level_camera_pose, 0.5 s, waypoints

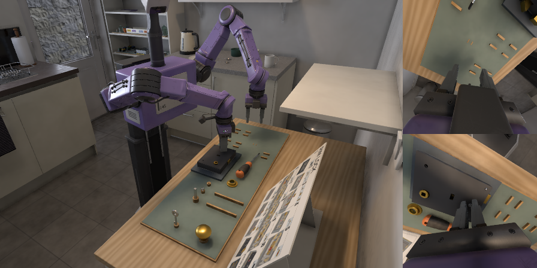R 77 613 941, 0 100 0, -9 0 100, 13. L 233 562 1094, 0 100 0, -99 0 15, 52. Base. Camera 679, -1 50 87, 100 3 0
R519653485500600500491500600013 L558641523500600500401500515052 B500500500

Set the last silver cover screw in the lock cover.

R512648468500600500434500575021 L558640524
